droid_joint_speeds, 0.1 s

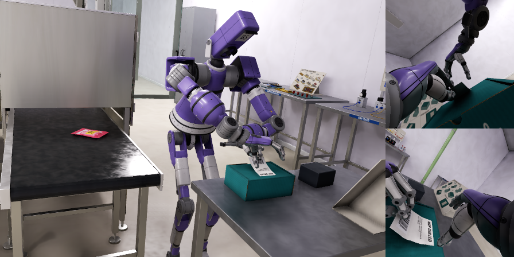R joints 123 28 -133 71 33 27 64, 637 -32 160, 21 42 -88, 40 79 47, 87, tips 15 -4 125, 21 98 125, 4 98 125, -13 99 122. L joints 64 24 -84 106 -53 -80 93, 535 -10 130, 83 -2 -56, -56 2 -83, 0, tips 15 -39 124, 24 -51 125, 6 -51 124, -10 -42 58. Torso joints 435. Base. Camera 1660 -908 612, -86 44 -26, 43 90 9

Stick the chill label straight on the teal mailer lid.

[-0.04, 0.01, 0.07, -0.02, -0.11, -0.02, 0.07, 0.09, 0.000, 0.000, 0.000, 0.000, 0.000, 0.000, 0.000, 0.000, 0.000, 0.000, 0.000, 0.000, 0.00, -0.01, 0.01, 0.00, 0.04, -0.02, -0.03, 1.00, 0.000, 0.000, 0.000, 0.000, 0.000, 0.000, 0.000, 0.000, 0.000, 0.000, 0.000, 0.000, 0.003, 0.000, 0.000, 0.00]
